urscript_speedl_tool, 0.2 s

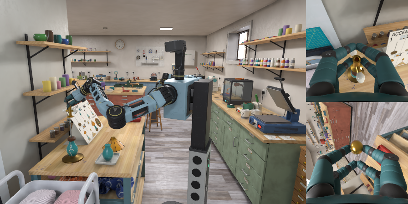R 51 294 1999, -30 57 76, 12 82 -56, 19, tips 18 -18 131, 19 17 130, -19 6 127, -19 -6 127. L -520 272 1205, -79 57 22, 27 0 96, 0, tips 19 4 131, 19 -8 131, -19 -15 131, -19 14 131. Base. Camera 1441, 0 21 98, 100 -1 0

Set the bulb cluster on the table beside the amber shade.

speedl(in_tool([0.000, 0.000, 0.000, 0.00, 0.00, 0.00]), a=5) # right
rq_move(245) # right
set_thumb([0.000, 0.000, 0.000]) # right
set_index([0.000, 0.000, 0.000]) # right
set_middle([0.000, 0.000, 0.000]) # right
set_ring([0.000, 0.000, 0.000]) # right
speedl(in_tool([-0.093, 0.155, 0.027, -0.19, 0.04, 0.11]), a=5) # left
rq_move(255) # left
set_thumb([0.000, 0.000, 0.000]) # left
set_index([0.000, 0.000, 0.000]) # left
set_middle([0.000, 0.000, 0.000]) # left
set_ring([0.000, 0.000, 0.000]) # left
set_base([0.000, 0.000, 0.00])
